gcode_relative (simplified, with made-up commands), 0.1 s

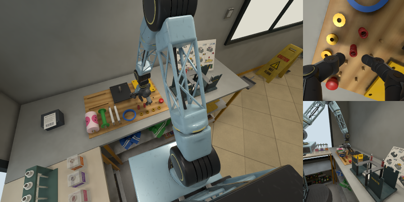R 594 35 86, 0 0 -100, 90 45 0, 33, tips 0 -29 175, 30 122 159, 0 27 178, -30 124 157. Base. Head -19 53. Camera 10 179 888, 57 -20 -80, -33 -94 0

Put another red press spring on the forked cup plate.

G91 G1 X-0.3 Y0.2 Z-2.7 A0.0 B0.0 C0.0 S33.5
